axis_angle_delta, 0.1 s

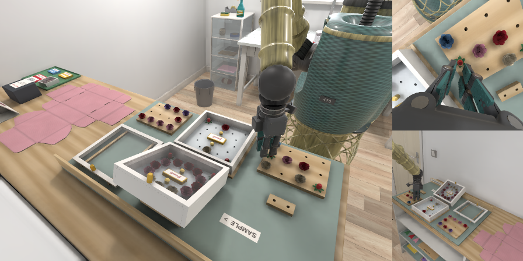R 649 -57 64, -7 6 -100, 64 77 0, 17. Base. Camera 1130 94 528, -56 -53 -64, -67 74 -4

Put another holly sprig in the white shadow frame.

position: 0.1 0.0 -1.3; rotation: 0.22 -0.97 0.15 0.1
base: 0.0 0.0 0.0
